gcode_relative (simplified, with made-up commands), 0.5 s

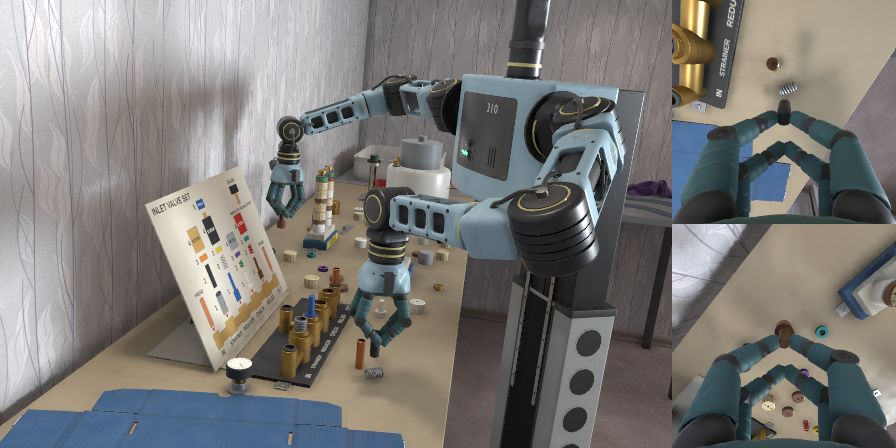R 359 -570 931, 0 -1 -100, -95 -31 0, 6, tips 19 -10 130, 19 12 130, -19 6 128, -19 -5 128. L 345 140 897, 0 0 -100, -99 16 0, 9, tips 19 12 130, 19 -13 130, -19 -4 127, -19 6 127. Base. Camera 721 1079 1348, -28 -93 -25, -96 27 7

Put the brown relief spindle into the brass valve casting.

T1 G91 G1 X4.6 Y134.6 Z20.5 A0.0 B0.1 C21.3 S0.0
T2 G91 G1 X40.9 Y-32.6 Z30.7 A0.0 B0.0 C0.0 S0.0
T2 M100 (thumb) 0.0 1.1 0.1
T2 M100 (index) 0.0 -2.0 2.0
T2 M100 (middle) 0.0 -1.6 1.6
T2 M100 (ring) 0.0 2.1 2.0
